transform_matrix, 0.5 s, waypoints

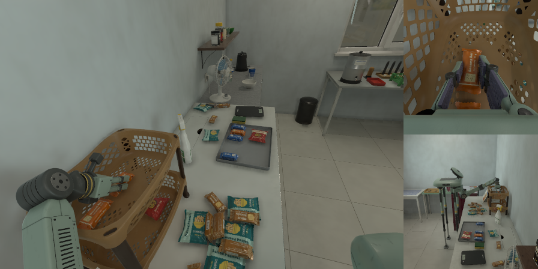R 804 -295 1168, 7 -71 -70, -100 -3 -7, 32. Base. Camera 394 35 1627, 25 -79 -56, -96 -25 -7
matrix: -0.027 -0.997 0.071 0.804 -0.707 -0.031 -0.706 -0.295 0.707 -0.069 -0.704 1.168; gripper: 0.032
base: 0.000 0.000 0.000

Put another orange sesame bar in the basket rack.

matrix: -0.027 -0.997 0.071 0.804 -0.708 -0.031 -0.706 -0.295 0.706 -0.069 -0.705 1.167; gripper: 0.047
